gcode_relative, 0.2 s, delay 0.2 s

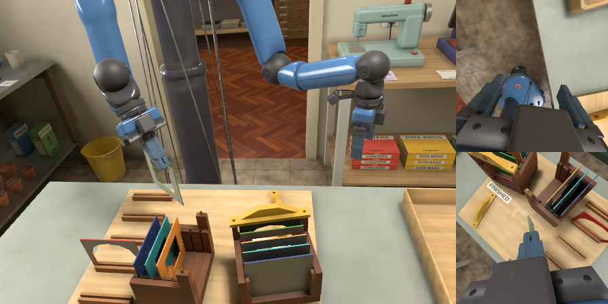R 522 -100 227, 44 30 -84, 51 -86 -3, 1. L 469 432 122, 0 0 -100, 71 -71 0, 94. Base. Camera 1178 -28 675, -82 10 -57, 19 98 -11

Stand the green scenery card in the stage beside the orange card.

T1 G91 G1 X30.2 Y7.1 Z6.8 A0.4 B-0.1 C-8.0 S0.0
